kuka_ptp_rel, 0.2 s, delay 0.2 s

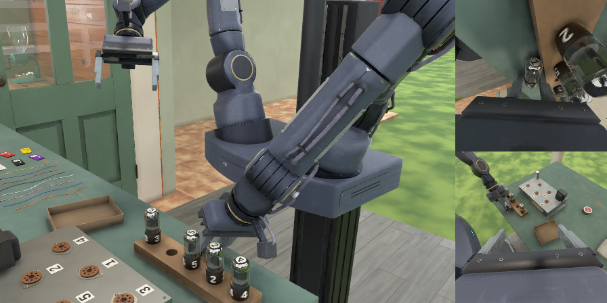R joints 6 -5 -5 124 38 47 77, 389 -166 280, 40 65 -65, 88 -48 6, 110. L joints 36 43 23 120 2 17 -128, 397 150 23, 12 -57 -81, 94 -19 28, 33. Torso joints 517. Camera 803 693 458, -60 -73 -34, -78 63 2

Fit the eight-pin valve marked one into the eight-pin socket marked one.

L: GRIP(0.4)
